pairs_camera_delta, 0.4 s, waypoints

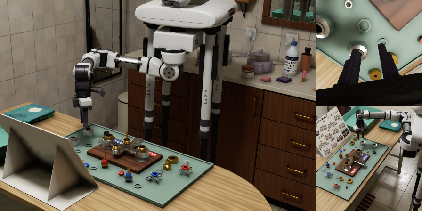R -321 71 1986, -2 93 36, 38 34 -86, 31. Base. Camera 935, 3 -93 -36

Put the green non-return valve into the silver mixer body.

position x=-116 y=+24 z=+55 rotation rx=-0.5 ry=+11.7 rz=+5.5 | base forward=+0 left=+0 turn_left=+0.0
